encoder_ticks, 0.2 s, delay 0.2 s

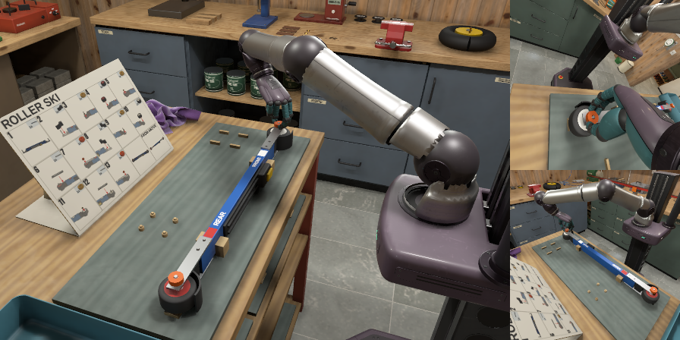R joints 18 69 -48 45 34 115 163, 485 -317 91, -1 0 -100, -82 57 0, 19, tips 15 29 124, 24 63 125, 6 64 126, -10 43 56, -22 42 51. Torso joints 681. Base. Camera 176 784 676, 27 -79 -55, -94 -33 1
2255,2828,1501,2565,2433,3355,3898,19,15,29,124,24,63,125,6,64,126,-10,43,56,-22,42,51,681,0,0,2048

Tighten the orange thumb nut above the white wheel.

2258,2827,1505,2563,2435,3356,3899,6,15,30,124,23,64,125,6,64,125,-10,42,56,-21,41,51,681,0,0,2048
